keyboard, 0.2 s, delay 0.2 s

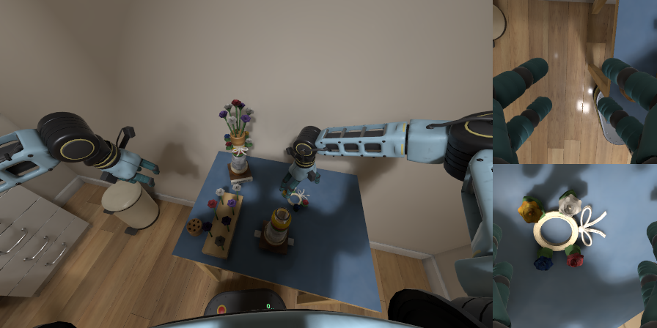R 198 570 364, 12 99 0, 90 -11 43, 112, tips 18 -65 132, 19 64 131, -19 64 131, -19 -64 131. L -296 427 302, 6 95 30, 98 0 -19, 41, tips 19 29 132, 19 -29 131, -19 -28 131, -19 28 131. Base. Camera 649, 0 78 63, 100 0 0

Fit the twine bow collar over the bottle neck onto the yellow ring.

R> a2 r1 s5 k1 q19 j2 L> x1
